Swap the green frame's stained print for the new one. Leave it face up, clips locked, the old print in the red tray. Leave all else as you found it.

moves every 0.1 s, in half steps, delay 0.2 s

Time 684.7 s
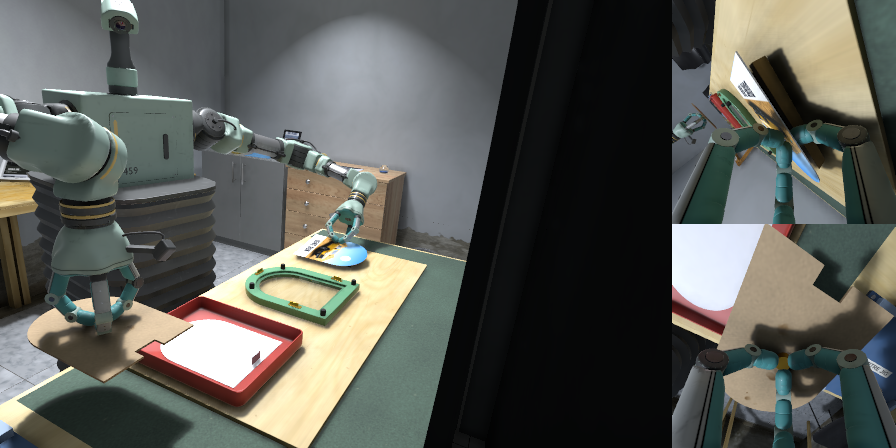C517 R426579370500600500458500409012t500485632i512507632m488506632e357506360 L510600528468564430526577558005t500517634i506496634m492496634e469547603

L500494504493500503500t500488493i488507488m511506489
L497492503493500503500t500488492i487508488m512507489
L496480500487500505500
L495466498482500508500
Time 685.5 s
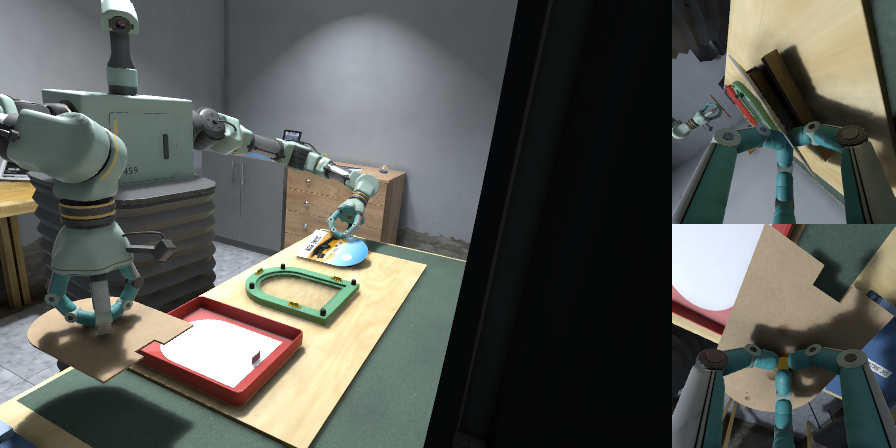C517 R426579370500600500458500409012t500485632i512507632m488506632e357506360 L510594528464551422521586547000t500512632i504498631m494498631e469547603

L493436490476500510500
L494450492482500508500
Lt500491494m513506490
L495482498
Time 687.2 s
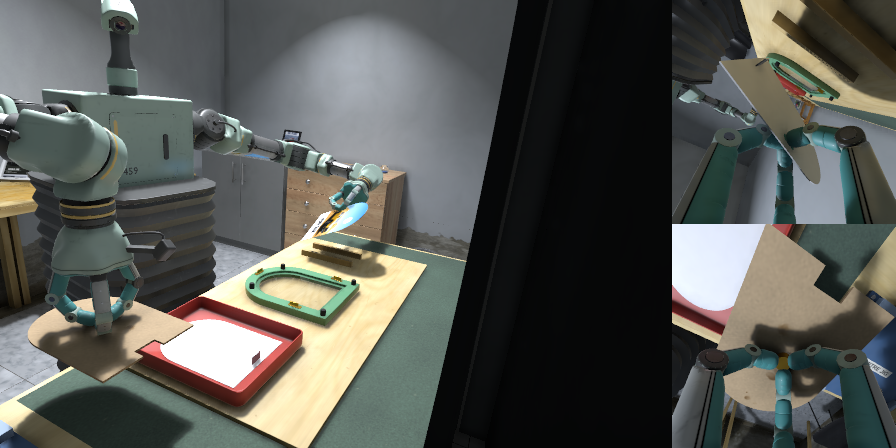C517 R426579370500600500458500409012t500485632i512507632m488506632e357506360 L510571526460525412563577493000t500511632i504498632m494498632e468548604

L502482504442528388500
L502490504445528386500
L502496504445526386500
L502502506447526386500
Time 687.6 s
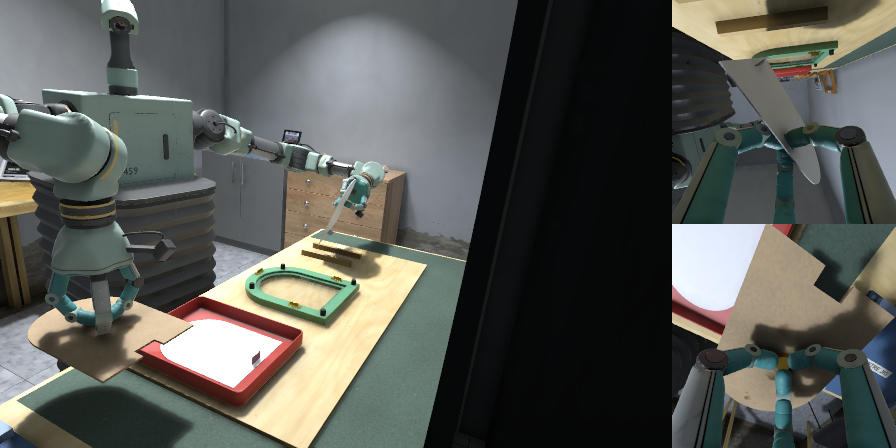C517 R426579370500600500458500409012t500485632i512507632m488506632e357506360 L511568527459521411589532467000t500511632i504498632m494498632e468550603

L502510506447526386500
L502520506449528385500
L504530505449528385500
L504544505450528387500
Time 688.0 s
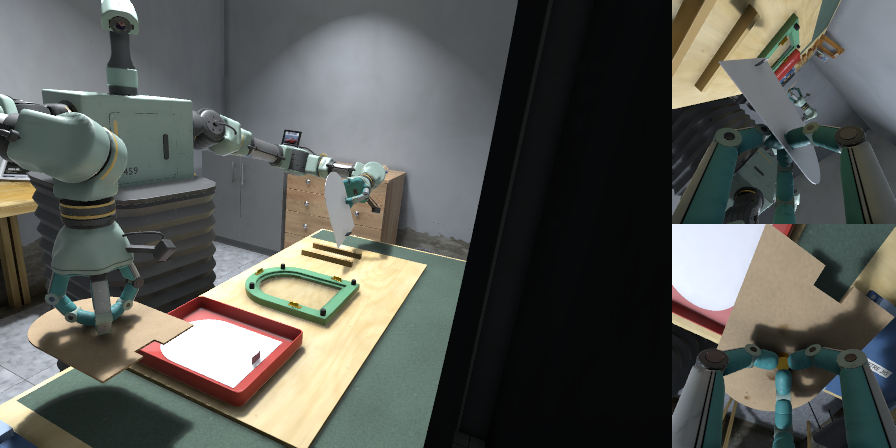C517 R426579370500600500458500409012t500485632i512507632m488506632e357506360 L511568528459521411583467454000t500511632i504498632m494498632e468552602

L504558505452528388500
L502574504456526397500
L502588504462524405500
L498596501475520426500
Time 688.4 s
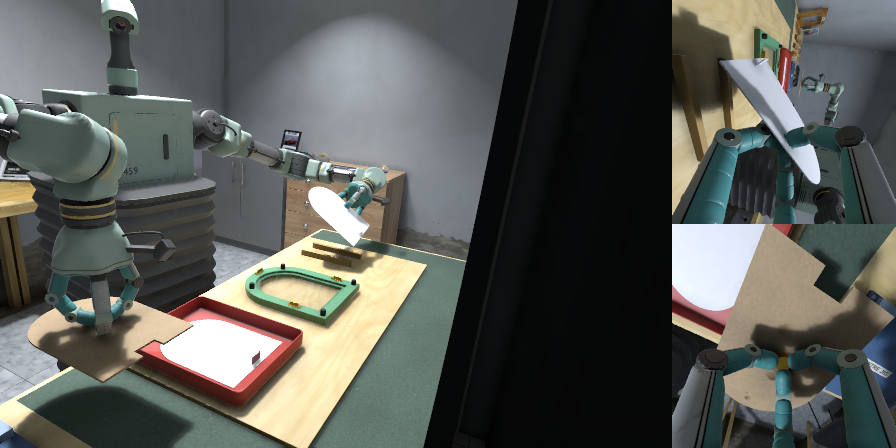C517 R426579370500600500458500409012t500485632i512507632m488506632e357506360 L513575529459522411540417461000t500511632i504498632m494498632e469557599

L498596501487514443500
L497586499503510462500
L496574500517506473500
L496558500528502479500
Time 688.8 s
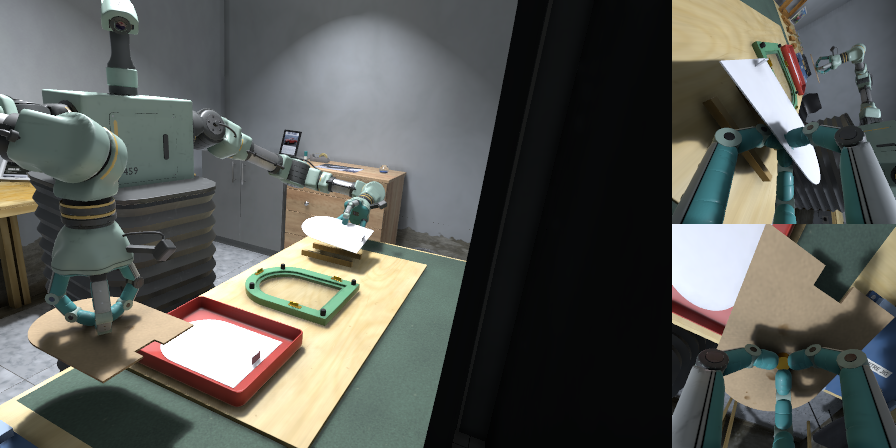C517 R426579370500600500458500409012t500485632i512507632m488506632e357506360 L513589529459526412497404473000t500511632i504498632m494498632e469562596

L496544500533500482500
L496534500532500484500
L497526499531500485500t500493496i490506492m510505493
L497516499529500486500t500498498i496503497m504502497
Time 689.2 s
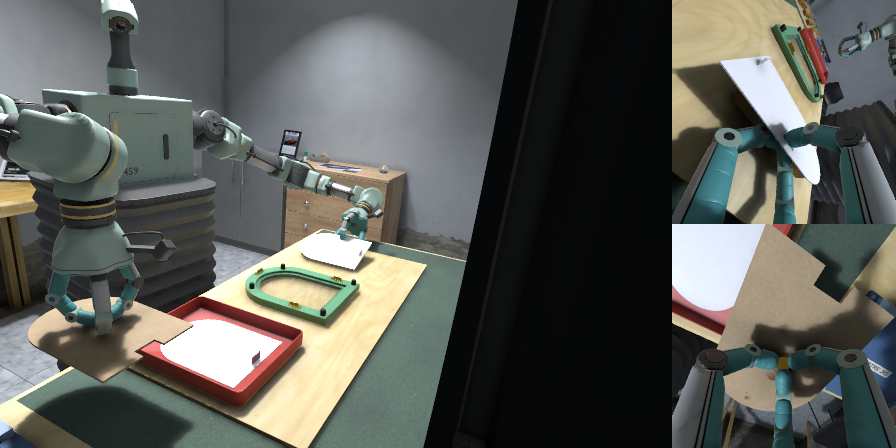C517 R426579370500600500458500409012t500485632i512507632m488506632e356506360 L513600529462540417484408464000t500511632i504498632m494498632e468563596

L497508499527500486500t500501500i500501499m500501499
L497502499528500488500t500501500i502500499m498501499
L497498497528500488500t500502500i503500498m497500498e500488506
L497496497527500486500t500504500i503500498m497500498
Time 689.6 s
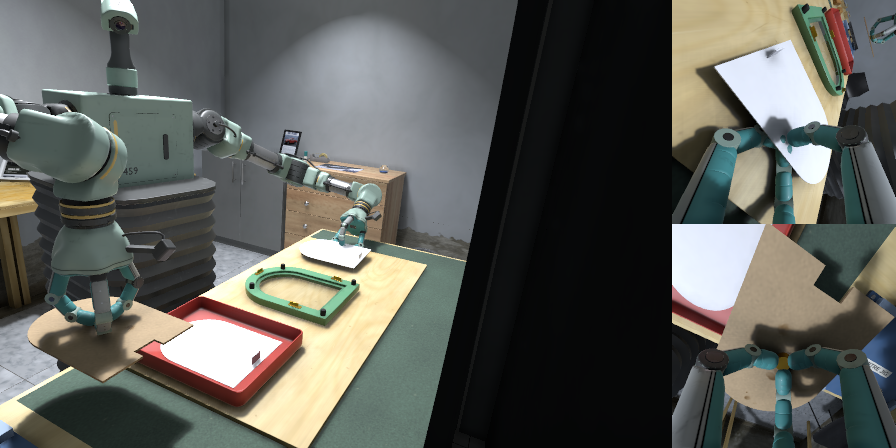C517 R426579370500600500458500409012t500485632i512507632m488506632e357506360 L513604529465556425476417449003t500513632i506496634m493496633e468560598

L497496497527500486500t500512502i514493499m487494499
L497498497525500487500t500514502i516492499m486492499
L497498497525500487500t500508500i511494500m490494500
L495498498525500487500t500499500i504498501m497498501
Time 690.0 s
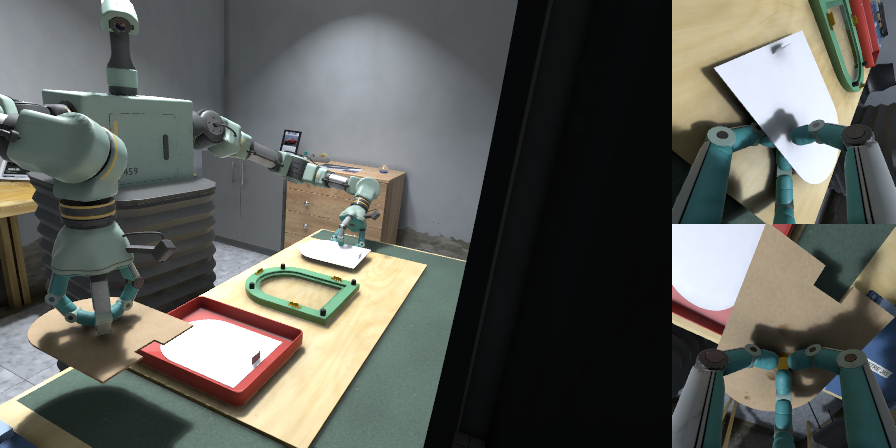C517 R426579370500600500458500409012t500485632i512507632m488506632e357506360 L513605529469569434471427438021t500522633i514492632m485492632e468558600

L495498498525500487500t500496499i500499501m501500501
L497498497518500492500
L498498501511498495500i499500500
L502498510t500499500
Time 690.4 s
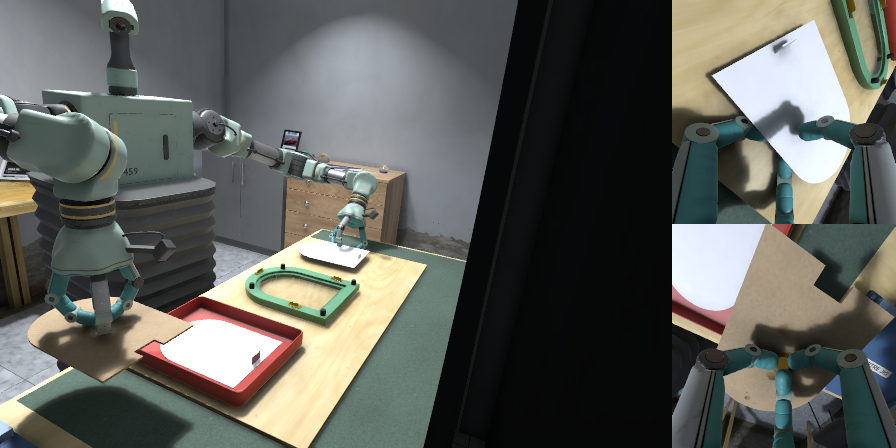C517 R426579370500600500458500409012t500485632i512507632m488506632e357506360 L513605529474579444467438429032t500524633i521488633m479489632e469555600

Rt500511492i490490490m508493495 L507498521502500499500
L511498532
L513496536
L510496528
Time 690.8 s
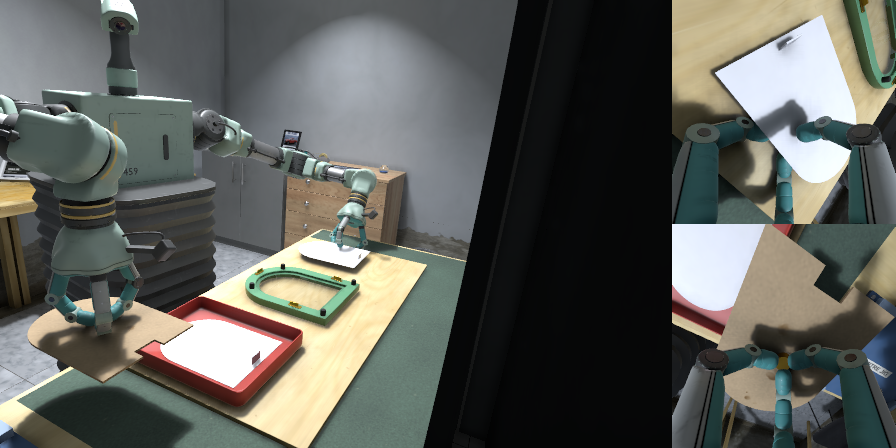C517 R426579370500600500458500409012t500485632i512506632m488506633e357506360 L514605530475581447467441426030t500523632i520488632m480489632e469554601

L505496517
Rt500510492m509494493
hold
hold
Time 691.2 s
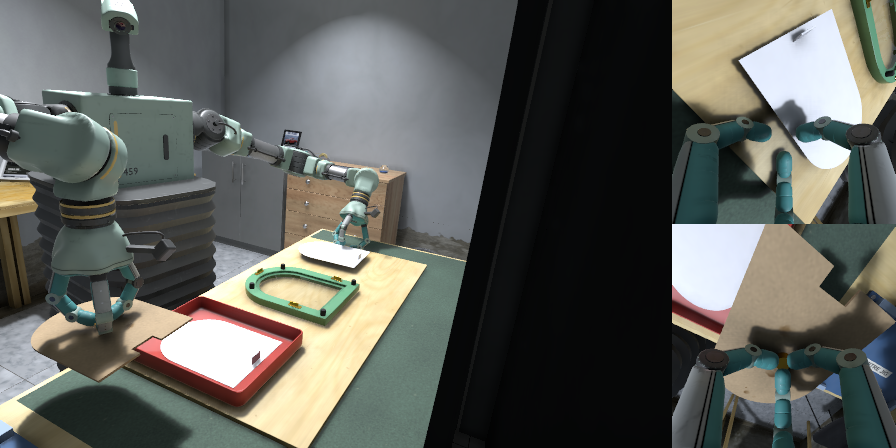C517 R426579370500600500458500409012t500485632i512506631m488506633e356506360 L515605535475581447466441427030t500523632i520488632m480489632e469553601

L499486503
L499472503
L501450502503496501500
L502436499508490503500t500497500i497502500m503502500
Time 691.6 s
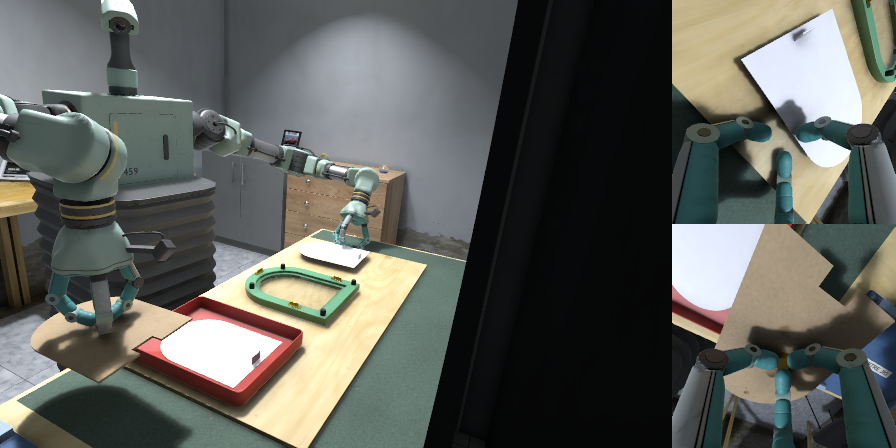C517 R426579370500600500458500409012t500485632i512506631m488506633e356506360 L516604535475581447466441427030t500523632i520488632m480489632e469552601

Ri490492491m510494492 L504436490517476510500t500496500i496502500m504502500
L508444477528460514500t500496500i496502500m504502500
L510460463539442520500t500500499i499501500m501500500
L514472451546428522500t500497498i495503497m505503497
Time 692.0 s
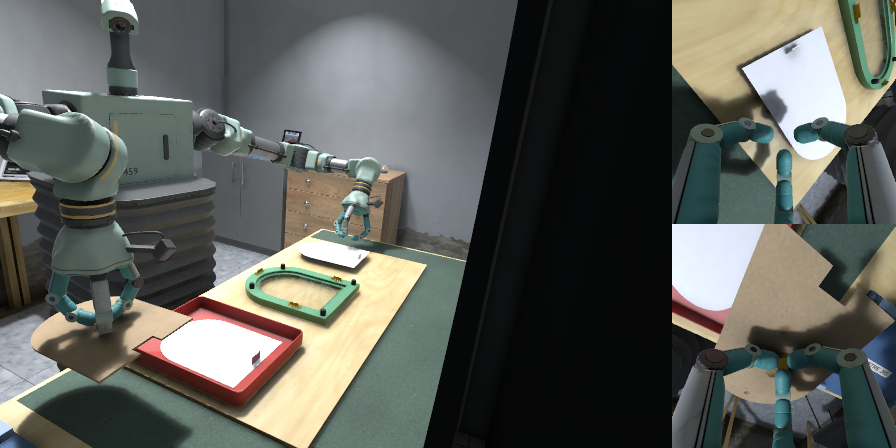C517 R426579370500600500458500409012t500485632i513506632m488506633e356506360 L517595534477583450476445420023t500519632i517490632m483491632e471549601

L513480444549418523500t500501500i498501499m502501499
L514482442550412520500t500497499i494503497m506503497
L514482440548408517500t500499502i501500502m499499502e549516421
L516482439549406512500t500498500i498501500m502501500
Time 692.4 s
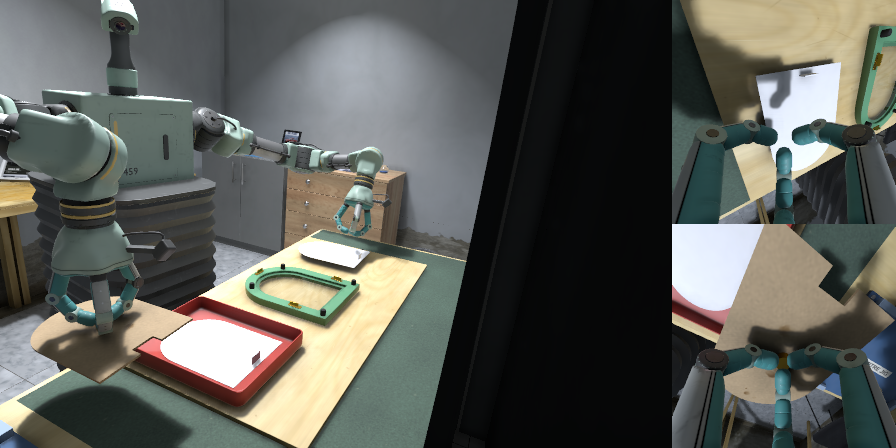C517 R426579370500600500458500409012t500485632i513506632m488506633e357506360 L519593528482591462510463407018t500518631i514492631m486492631e475549596

L516484439546404507500t500500501i503499502m497499502
L516484439543404504500i502499501m498499501e550488414
L514488442540406498500t500501501e547472421
Rt500510493i490492492m511493491 L513490444537410495500e544462425
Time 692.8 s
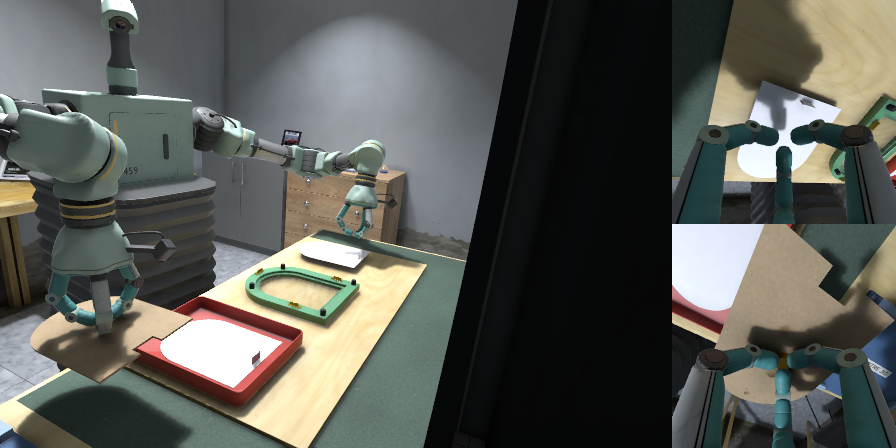C517 R426579370500600500458500409012t500485632i513506632m488506633e357506360 L522591518491598482561491421017t500517632i514492632m486492632e484551581

L511502454529424492500e537464434
L508514466523440492500e526478448
L505522481513462495500e515490468
L501524491e509498479
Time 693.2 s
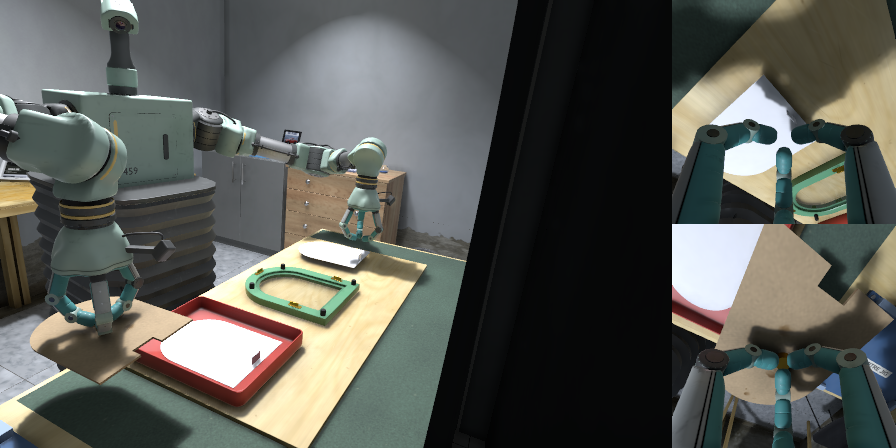C517 R426579370500600500458500409012t500485632i513505632m488506633e356506360 L525591511498600497588500453018t500517633i515492632m485492632e490545572

hold
L498508501
hold
hold
